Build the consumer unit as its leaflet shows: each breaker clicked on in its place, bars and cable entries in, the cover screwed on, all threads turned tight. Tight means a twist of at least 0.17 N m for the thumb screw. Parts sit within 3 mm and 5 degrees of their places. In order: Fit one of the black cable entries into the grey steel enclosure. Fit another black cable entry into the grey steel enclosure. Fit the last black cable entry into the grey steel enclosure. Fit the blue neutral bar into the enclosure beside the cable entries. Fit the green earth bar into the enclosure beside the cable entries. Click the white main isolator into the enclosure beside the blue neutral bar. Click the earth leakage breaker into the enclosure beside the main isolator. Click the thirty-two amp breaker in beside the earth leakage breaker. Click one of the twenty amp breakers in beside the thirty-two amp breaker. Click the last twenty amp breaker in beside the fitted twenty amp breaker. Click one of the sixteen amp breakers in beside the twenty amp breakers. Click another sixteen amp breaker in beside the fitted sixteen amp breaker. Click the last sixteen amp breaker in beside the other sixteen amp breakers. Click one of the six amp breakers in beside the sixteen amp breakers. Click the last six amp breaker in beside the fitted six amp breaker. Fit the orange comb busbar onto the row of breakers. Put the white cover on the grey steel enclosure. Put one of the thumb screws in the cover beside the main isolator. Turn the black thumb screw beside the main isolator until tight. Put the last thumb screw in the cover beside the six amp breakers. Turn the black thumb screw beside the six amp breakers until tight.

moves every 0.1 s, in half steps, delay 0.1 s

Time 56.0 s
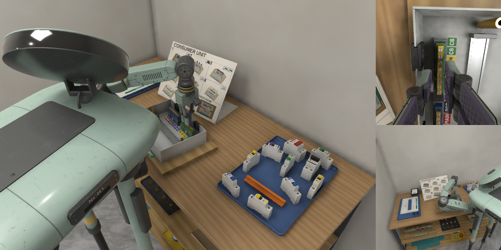C540 R498681480500600500418500443018e410641479

R610492469500456500540
R616504468500452500540
R618504466500452498539e617490516
R618504466500452498500e619500513
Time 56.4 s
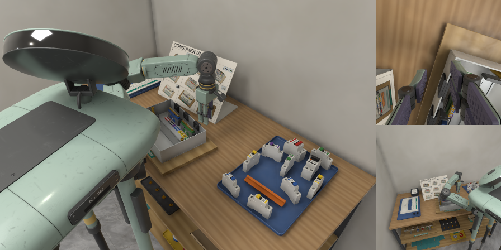C540 R520677474499600500439499421037e431631481

R616506468500452498500e620510507
R618504466500452498500e621512497
R616506466500452498500e616502484
R620504466502452498500
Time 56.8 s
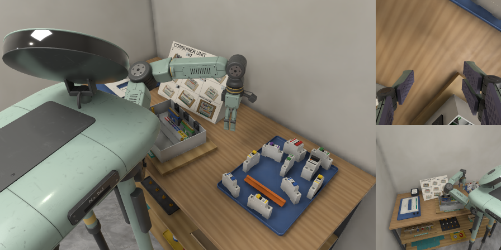C540 R545678467500600499470499404068e458632483

R618504468502452498500
R618504466500452498500
R618504468500452498500
R618504468500452498500
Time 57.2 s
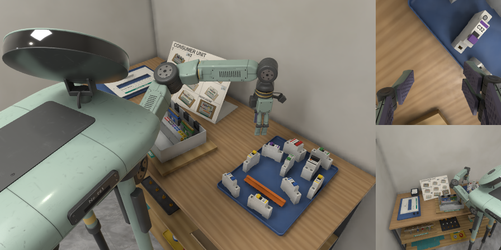C540 R571678459499600500507500400068e483630474

R618506466502452498500
R614506470502454498500
R603506473502458498500
R570514481500472498500
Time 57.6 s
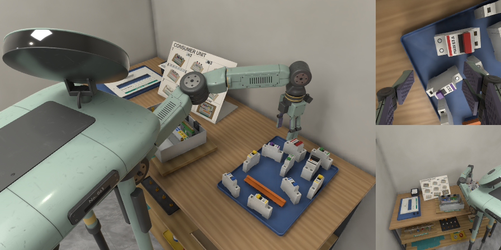C540 R596679452499600500541500409068e508634458

R537518492502486498500
R514512501502494498500
hold
hold
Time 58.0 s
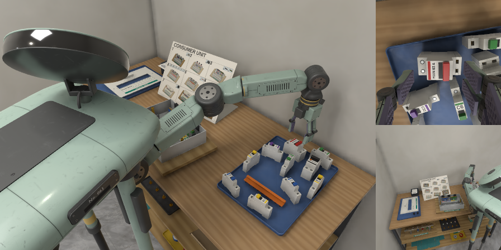C540 R606681449500600500553500415068e518637448

R500500500500500500500
hold
R500502500
hold
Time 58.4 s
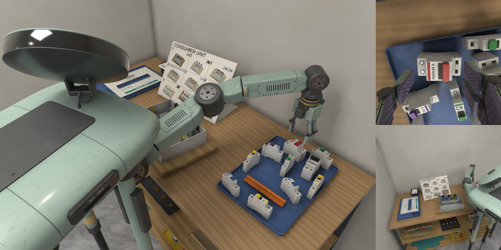C540 R606681449500600500553500415068e518637448

R500500500500500500485
R500506500
R502518500500498500500
R502532500
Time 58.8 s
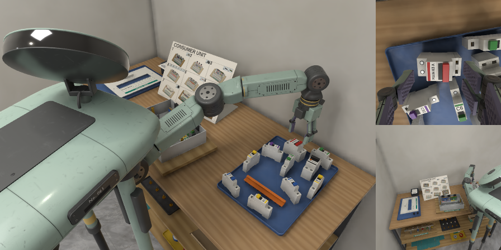C540 R606682449500600500553500415064e518638448

R502538500500498500500
R500536500
R500530500
R500520500
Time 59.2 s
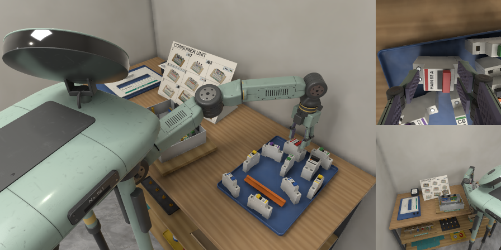C540 R607689449500600500555500416053e517641450

hold
hold
R500500498500500500490
hold
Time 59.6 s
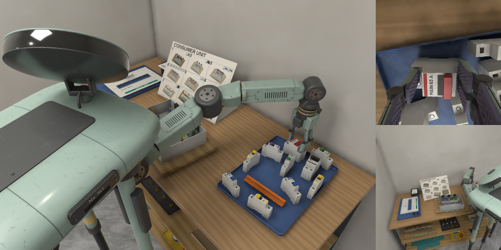C540 R607692449500600500555500416053e517642451

hold
hold
hold
hold
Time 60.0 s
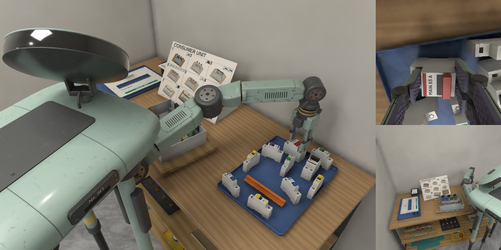C540 R607692449500600500555500416045e517642451

R500484500500500500490
R498464502500500500490
R487432505500500500490
R473408509500502500500
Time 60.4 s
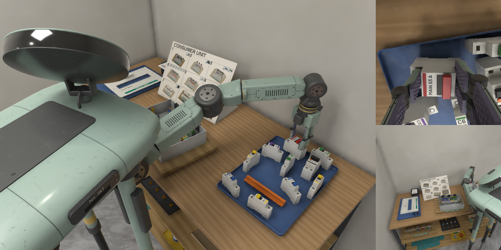C540 R606687449500600500555500416045e517640450

R446412518500516500500
R419434528500530500500
R399462538500534500500
R389484539498536502500
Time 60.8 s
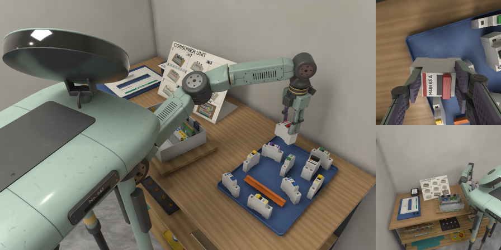C540 R593670454501600501542500409044e507630457

R383494540498536502500
R387496538498536502500e398512568
R385496540500536502500e399522562
R385498540500536502500
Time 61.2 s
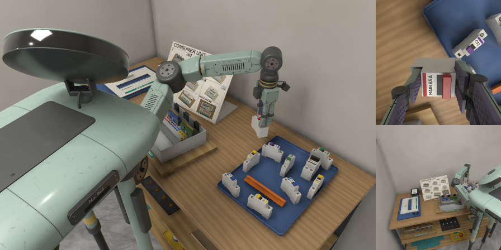C540 R568668462501600500516500401044e483628473

R385496538500536502500
R385496540498536504500
R385496540498536504500
R385498540500536502500e388510512
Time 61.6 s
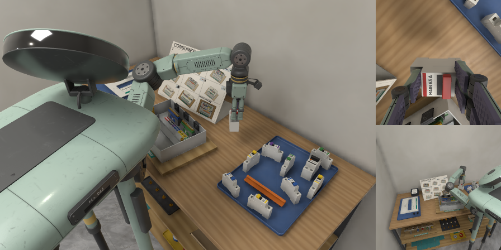C540 R543668471500600500489500401044e460631482

R387498538500536502500
R387496538500536502500
R385496540498536502500e394524495
R385496540498536502500e390506478
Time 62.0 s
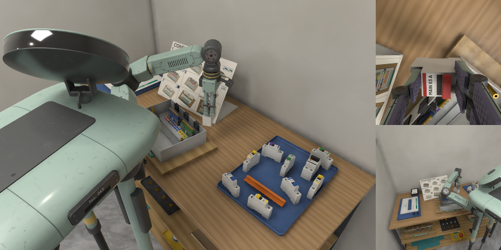C540 R518667480501600501463501407044e436634484

R387496540500536502500e391498466
R387496540500536502500e396496459
R385498540500536502500e398500453
R387496538500534500500e405496446
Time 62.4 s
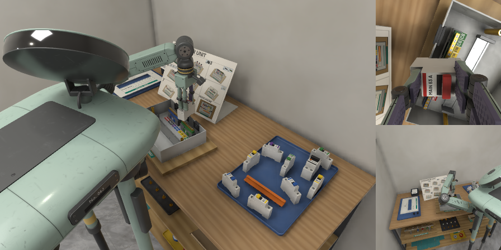C540 R494666488500600500439500421044e412635477

R385496540500536500500e412498440
R389502539500536502500e422502441
R408530533500530502500e435508449
R427554526500524502500e444512456
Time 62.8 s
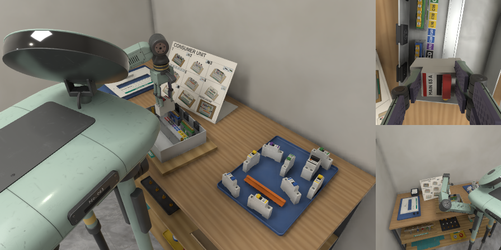C540 R470667497500600500421500439044e393636465

R458554516e465516474
R485540504500504500500
R498520500
R500506500
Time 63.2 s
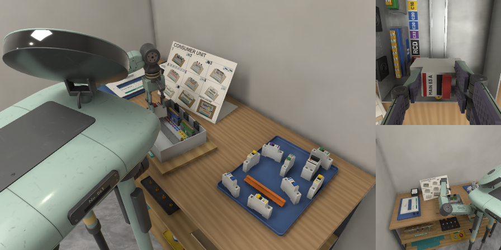C540 R462678499500600500416500446044e384639459

hold
hold
R500512502
R497524506
R495528506500498500500
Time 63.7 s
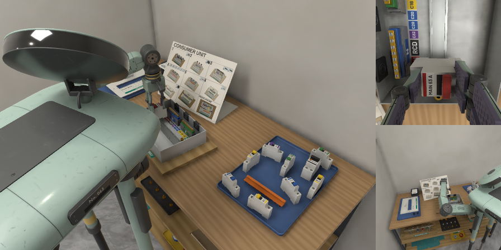C540 R462679500500600500416500446044e384640459

R495524506
R498520504
R500518500
R500524500
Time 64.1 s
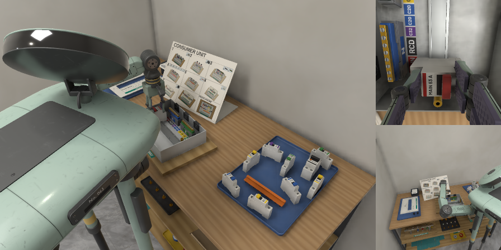C540 R461684501500600500416500445044e383643460

R500530500
R500532502
R500530502
R500514500
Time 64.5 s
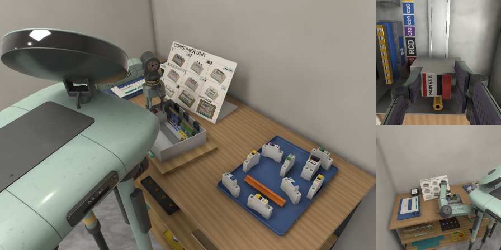C540 R461686501500600501416500445044e383644460

R500502500
R500498500
hold
hold
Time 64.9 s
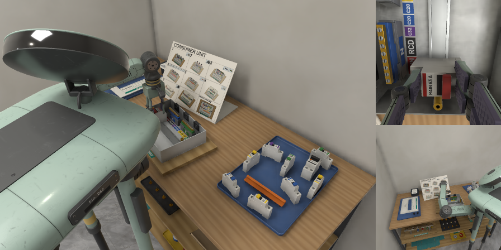C540 R461686501500600501416500445044e383644460

R500498500498500500511
hold
hold
hold
hold
